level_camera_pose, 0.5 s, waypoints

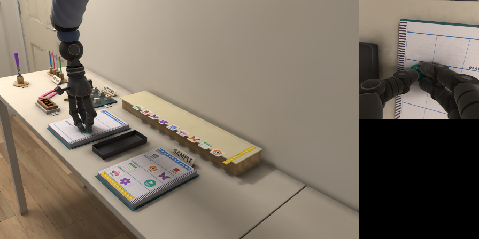R -302 542 1016, 16 98 -15, -69 22 69, 1, tips 0 -13 176, 15 11 178, -15 11 178. Camera 530, 2 44 90, 100 -5 0
R424636504516598485431522569001t500500500i500500500m500500500

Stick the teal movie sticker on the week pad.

R425636504502600498427503568000t500526488i500478491m500478491
